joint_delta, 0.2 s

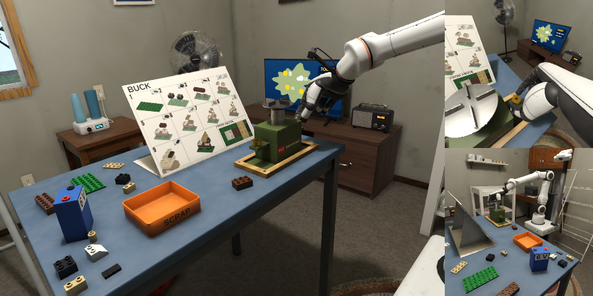R joints 16 -15 123 -12 29 42, 595 -110 100, 40 30 -86, 62 -79 1, 16, tips 21 40 177, 22 93 178, 9 62 105, -14 57 94, -30 56 84. Torso joints 251. Base. Camera 57 679 398, 71 -60 -37, -67 -74 -9

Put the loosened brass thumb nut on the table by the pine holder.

R500502499504500495500t500500500i500500500m500500500l500500500 B500500500
